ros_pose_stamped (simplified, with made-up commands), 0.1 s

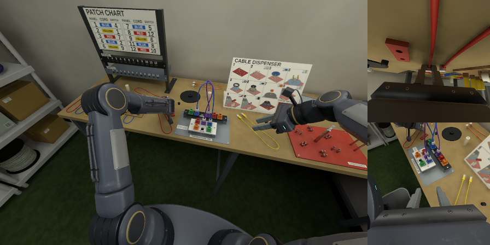R 486 -195 178, 26 59 -76, 92 -40 1, 40. L 672 302 19, 64 42 -64, -56 83 0, 16. Base. Camera 51 18 594, 66 15 -73, 22 -97 0
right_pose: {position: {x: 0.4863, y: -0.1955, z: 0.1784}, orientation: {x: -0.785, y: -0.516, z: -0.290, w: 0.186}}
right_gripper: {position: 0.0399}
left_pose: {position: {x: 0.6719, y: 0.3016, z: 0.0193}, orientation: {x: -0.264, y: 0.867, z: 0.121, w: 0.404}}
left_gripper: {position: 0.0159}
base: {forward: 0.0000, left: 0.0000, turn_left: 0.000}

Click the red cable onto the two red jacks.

right_pose: {position: {x: 0.4866, y: -0.1932, z: 0.1717}, orientation: {x: -0.737, y: -0.580, z: -0.286, w: 0.195}}
left_pose: {position: {x: 0.6740, y: 0.3058, z: 0.0415}, orientation: {x: -0.264, y: 0.869, z: 0.121, w: 0.400}}
left_gripper: {position: 0.0000}
base: {forward: -0.0001, left: -0.0001, turn_left: 0.000}
